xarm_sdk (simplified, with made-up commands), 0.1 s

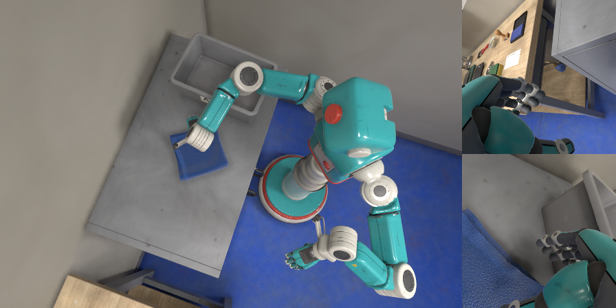R 408 -253 78, 5 4 -100, -18 -98 -5, 61, tips 10 -4 82, 14 67 83, 3 67 83, -9 67 81, -19 66 69. L 301 200 150, -1 0 -100, -100 1 1, 43, tips 10 -4 82, 14 -58 83, 2 -58 83, -8 -58 80, -18 -59 72. Camera 439 87 1033, -11 -23 -97, -90 44 0
right.set_servo_cartesian([408.0, -253.0, 77.7, -177.4, -2.3, -10.4])
right.set_gripper_position(820)
right.move_thumb(9.7, -4.5, 81.7)
right.move_index(14.1, 66.6, 82.7)
right.move_middle(2.8, 66.6, 82.7)
right.move_ring(-8.6, 66.5, 80.6)
right.move_little(-18.6, 66.5, 68.8)
left.set_servo_cartesian([301.1, 200.2, 150.5, 179.6, 0.0, -90.3])
left.set_gripper_position(578)
left.move_thumb(10.1, -4.5, 82.1)
left.move_index(13.8, -57.6, 83.0)
left.move_middle(2.3, -57.5, 82.8)
left.move_ring(-8.4, -57.6, 80.5)
left.move_little(-18.3, -59.3, 72.0)

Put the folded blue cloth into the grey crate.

right.set_servo_cartesian([409.6, -257.3, 51.7, -171.9, -6.6, -11.4])
right.set_gripper_position(819)
right.move_index(14.0, 66.9, 82.7)
right.move_middle(2.9, 66.7, 82.6)
right.move_ring(-8.5, 66.7, 80.5)
right.move_little(-18.7, 66.7, 69.1)
left.set_servo_cartesian([300.9, 199.5, 150.7, 179.6, 0.0, -90.3])
left.set_gripper_position(583)
left.move_thumb(10.1, -4.3, 82.1)
left.move_index(13.8, -57.7, 83.0)
left.move_middle(2.4, -56.8, 82.8)
left.move_ring(-8.4, -57.8, 80.5)
left.move_little(-18.2, -59.3, 72.1)
